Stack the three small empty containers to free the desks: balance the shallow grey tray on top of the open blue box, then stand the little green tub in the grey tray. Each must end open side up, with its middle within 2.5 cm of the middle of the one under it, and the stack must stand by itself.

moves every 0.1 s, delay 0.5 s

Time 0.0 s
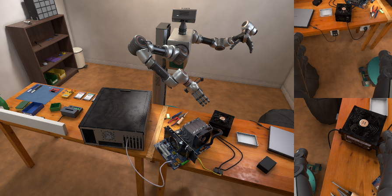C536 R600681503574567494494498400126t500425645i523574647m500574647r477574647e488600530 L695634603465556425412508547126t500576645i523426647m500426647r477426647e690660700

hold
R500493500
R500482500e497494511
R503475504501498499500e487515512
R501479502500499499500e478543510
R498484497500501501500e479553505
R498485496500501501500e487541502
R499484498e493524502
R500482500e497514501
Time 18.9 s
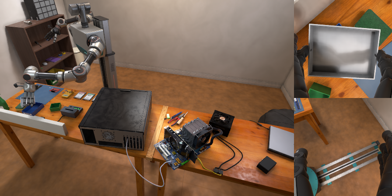C536 R235663743453566442421498561126t500425645i523574647m500574647r477574647e330620825 L273706525463591479449499586115t500568645i523418644m500435647r477418644e377662547

L500505500
hold
hold
hold
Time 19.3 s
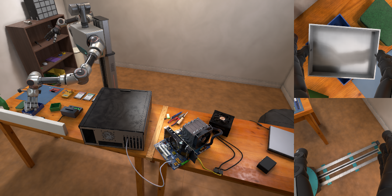C536 R235663743453567442421498561126t500425645i523574647m500574647r477574647e330620825 L274716526464591479448499585115t500568645i523418644m500435647r477418644e378667548

hold
L500501499
hold
hold
R500500500 Lt500492502m500511502
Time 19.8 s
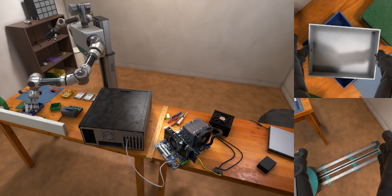C536 R235663743453567442421498561126t500425645i523574647m500574647r477574647e330620825 L274719526464591478448499585115t500568645i523418644m500435647r477418644e378668548

Lt500497501m500504501
Lt500501500m500499500
Lt500502500m500499500
Lt500502500m500499500
Lt500502500m500498500
Lt500504500i500496498m500493500r500496498
Lt500504500i500489493r500489493
Li500485490r500485490
Li500487491r500487491
L500498500t500501500i500491493r500491493
L500488500i500495495r500495495
L503476500i500496496r500496496
L516472502500503499500
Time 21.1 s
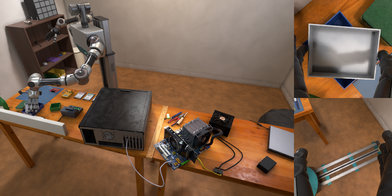C536 R235663743453567442421498561126t500425645i523574647m500574647r477574647e330620825 L274719525463591479448499585126t500574645i523414642m500427646r477414642e378668549

L530476504500506499500i500498498r500498498
L543487505500509498500i500495496r500495496
L551499506501511498500
L553505507502512498500
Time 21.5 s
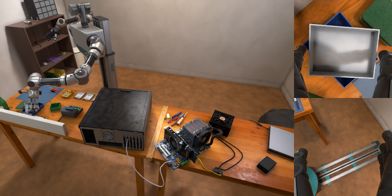C536 R235663743453567442421498561126t500425645i523574647m500574647r477574647e330620825 L274717525463591479448499585126t500576645i523402633m500426646r477402633e378667548

L553505507502512497500
L550504507501511497500i500498498r500498498
L544504506501509498500
L533503504502507499500
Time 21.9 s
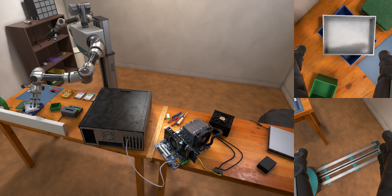C536 R235663743453566442421498561126t500425645i523574647m500574647r477574647e330620825 L283707527463591480453500588126t500576645i523403634m500426646r477403634e390662545

L523503503501505499500i500498498r500498498
L512502502501503499500
Li500497497r500497497
hold
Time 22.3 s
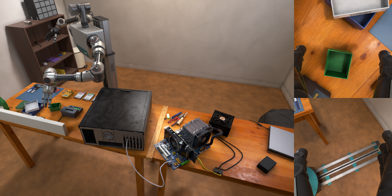C536 R235663743453566442421498561126t500425645i523574647m500574647r477574647e330620825 L309709530464592488470501596126t500576645i523399630m500426646r477399630e412659546

hold
L498509498500501500500t500494500i500498498m500506500r500498498
L496517497t500488500m500512500
R500500500 L495519498500501500500t500488500m500512500
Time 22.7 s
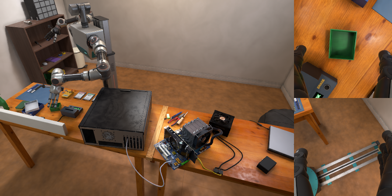C536 R236663743453566442421498561126t500425645i523574647m500574647r477574647e330620825 L319710532464593492478500598126t500576645i523399631m500426646r477399631e423656548

L497517499t500490500m500511500
L498515499t500492500m500511500
L499514500t500494500m500505500
L500513500t500494500m500505500
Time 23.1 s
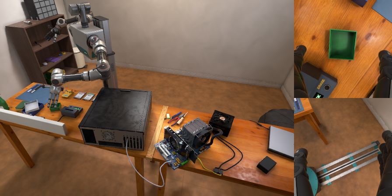C536 R235663743453566442421498561126t500425645i523574647m500574647r477574647e330620825 L319711532464593492479500598126t500574645i523400631m500428647r477400631e422657548

L500512499t500498500m500502500
L500507500t500501500i500499499m500508500r500499499
Lt500502499i500497497m500501500r500497497
L500500500t500496499i500497497r500497497
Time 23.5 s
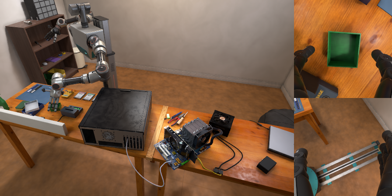C536 R235663743453567442421498561126t500425645i523574647m500574647r477574647e330620825 L317719531464593493480500598100t500561645i523400632m500443647r477400632e420660548

Lt500495500i500497497m500503500r500497497
Lt500497500m500503500
Lt500493500m500508500
Lt500489500m500512500
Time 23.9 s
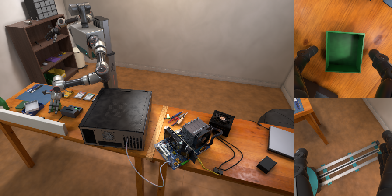C536 R235663743453567442421498561126t500425645i523574647m500574647r477574647e330620825 L317724531464593493480500598091t500558646i523400632m500448647r477400632e420662548

Lt500489500m500512500
Lt500491500m500512500
Lt500493500m500505500
Lt500494500m500505500
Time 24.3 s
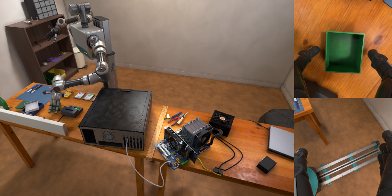C536 R235663743453567442421498561126t500425645i523574647m500574647r477574647e330620825 L317724531464593493480500598087t500555645i523401632m500451647r477401632e420662548

Lt500503500m500504499
Lt500501500i500498498m500510498r500498498
Lt500497500i500502502m500515497r500502502
L500498500t500494499i500505504m500512498r500505504
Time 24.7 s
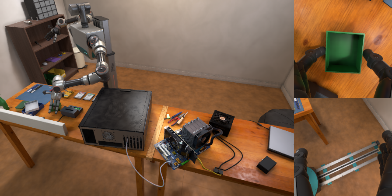C536 R235663743453567442421498561126t500425645i523574647m500574647r477574647e330620825 L317724531464593493480500598063t500545645i523401633m500464647r477401633e420662548

L498490500t500490499i500506504m500512498r500506504
L496479500t500489499i500506504r500506504
L493468499i500505504m500512498r500505504
L488462498i500507504r500507504
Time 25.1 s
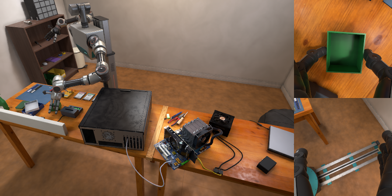C536 R235663743453567442421498561126t500425645i523574647m500574647r477574647e330620825 L317724531464593493480500598062t500544645i523402633m500465647r477402633e420662548

L476466497500496500500
L465476496500490499500
L457487495500487499500i500504502m500514497r500504502
L453496495500486500500i500505502r500505502
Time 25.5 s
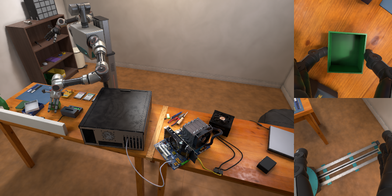C536 R235663743453567442421498561126t500425645i523574647m500574647r477574647e330620825 L316719531464593493480500598059t500545645i523409638m500468646r477409638e419660548

L452500495499486500500
L454501495499487500500i500504502r500504502
L460502496499490500500
L466504497499493500500
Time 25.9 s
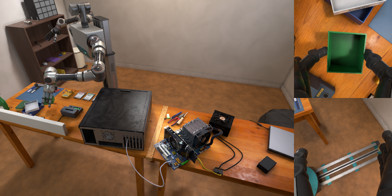C536 R236663743453567442421498561126t500425645i523574647m500574647r477574647e330620825 L307705529465593490473500596059t500545645i523416642m500468646r477416642e409659545

L475506497
L482506498
L491504499
hold
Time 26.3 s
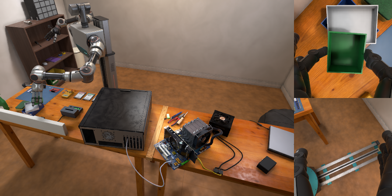C536 R235663743453567442421498561126t500425645i523574647m500574647r477574647e330620825 L286704527468593484454499589059t500545645i523420644m500468646r477421644e387661545

hold
hold
L501507498500500501500
L502513496
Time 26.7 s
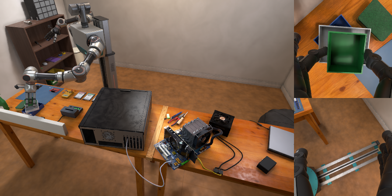C536 R235663743453567442421498561126t500425645i523574647m500574647r477574647e330620825 L275706526469593482448500586059t500545645i523422645m500468646r477422645e375661547

L502513497
L501510499
L500510500
L499510500
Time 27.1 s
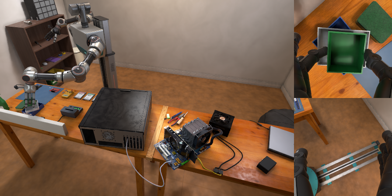C536 R236663743453567442421498561126t500425645i523574647m500574647r477574647e330620825 L274707525469593481449500586059t500545645i523422645m500468646r477422645e374661547

hold
hold
L501500500
hold
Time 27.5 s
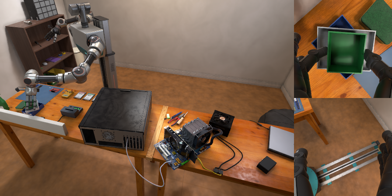C536 R235663743453567442421498561126t500425645i523574647m500574647r477574647e330620825 L275712524468593481448500586059t500545645i523422645m500468646r477422645e375664548

Lt500493499m500510498
Lt500498500m500504500
Lt500501500m500499500
Lt500502500m500499500
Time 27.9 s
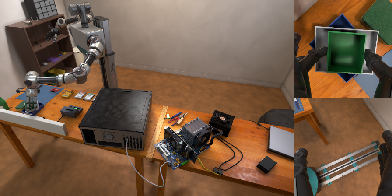C536 R235663743453567442421498561126t500425645i523574647m500574647r477574647e330620825 L275714524468593481449500586059t500545645i523422645m500468646r477422645e375665548

Lt500502500m500498500
Lt500503500m500498500
Lt500506500i500496498m500493500r500496498
Lt500508500i500486492m500487500r500486492
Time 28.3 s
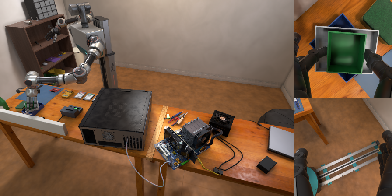C536 R235663743453567442421498561126t500425645i523574647m500574647r477574647e330620825 L275715524468593481449500586060t500544645i523422645m500467647r477422645e375665548

Lt500505500i500483490r500483490
Lt500501500
Lt500498500i500488491r500488491
Lt500497500
